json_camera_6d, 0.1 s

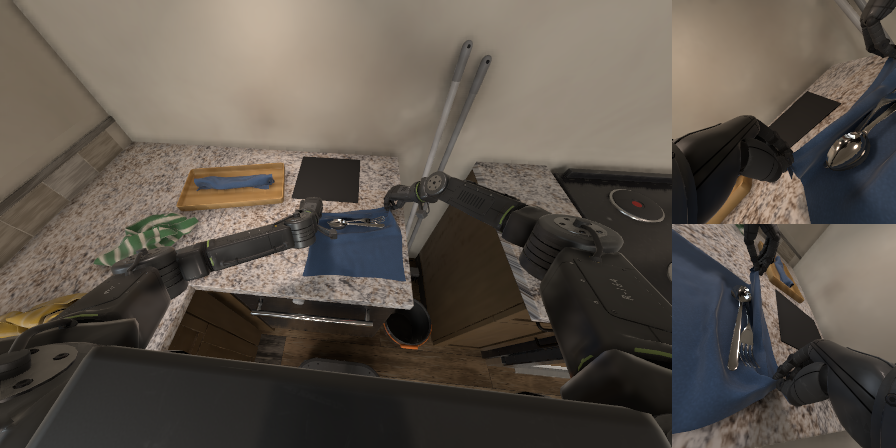R 190 -53 770, -4 49 87, -82 -51 25, 0, tips 13 44 100, 20 48 105, 4 46 104, -11 42 102, -23 44 92. L -57 -31 726, 4 26 96, -9 96 -26, 0, tips 16 -43 100, 18 -51 107, 4 -39 101, -10 -41 102, -23 -42 92. Base. Head 6 54. Camera 1542, 0 -58 -81
{"right": {"position": [0.190, -0.053, 0.770], "rotation": [-0.569, 0.702, -0.427, -0.821, -0.512, 0.253], "gripper": 0.000, "thumb": [0.013, 0.044, 0.100], "index": [0.020, 0.048, 0.105], "middle": [0.004, 0.046, 0.104], "ring": [-0.011, 0.042, 0.102], "little": [-0.023, 0.044, 0.092]}, "left": {"position": [-0.057, -0.031, 0.726], "rotation": [0.995, 0.082, -0.060, -0.095, 0.961, -0.259], "gripper": 0.000, "thumb": [0.016, -0.043, 0.100], "index": [0.018, -0.051, 0.107], "middle": [0.004, -0.039, 0.101], "ring": [-0.010, -0.041, 0.102], "little": [-0.023, -0.042, 0.092]}, "base": [0.000, 0.000, 0.000], "head": [0.100, 0.948]}

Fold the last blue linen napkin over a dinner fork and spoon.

{"right": {"position": [0.191, -0.051, 0.754], "rotation": [-0.591, 0.712, -0.380, -0.806, -0.543, 0.234], "gripper": 0.000, "thumb": [0.017, 0.065, 0.086], "index": [0.016, 0.030, 0.097], "middle": [0.004, 0.038, 0.101], "ring": [-0.011, 0.042, 0.102], "little": [-0.023, 0.044, 0.092]}, "left": {"position": [-0.057, -0.031, 0.726], "rotation": [0.995, 0.082, -0.060, -0.095, 0.961, -0.259], "gripper": 0.000, "thumb": [0.018, -0.065, 0.085], "index": [0.016, -0.026, 0.095], "middle": [0.004, -0.038, 0.101], "ring": [-0.010, -0.041, 0.102], "little": [-0.023, -0.042, 0.092]}, "base": [0.000, 0.000, 0.000], "head": [0.100, 0.948]}
